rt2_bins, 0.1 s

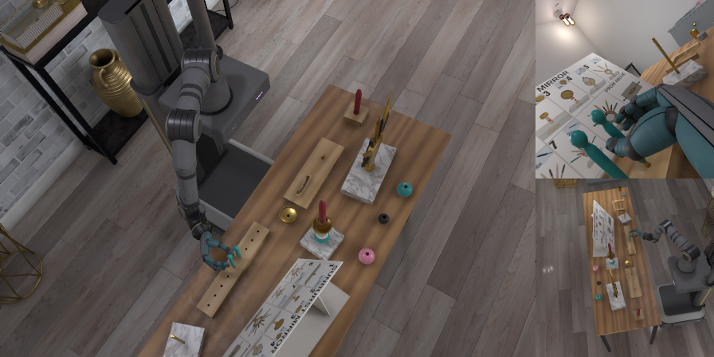R 419 -422 833, 99 17 -2, 17 -98 3, 19, tips 12 23 104, 19 55 106, 5 55 105. Base. Camera 851 -629 2103, -33 34 -88, 83 55 -10

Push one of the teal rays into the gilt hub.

0 128 128 128 128 128 128 193 128 128 128 128 128 128 128 128 128 128 128 128
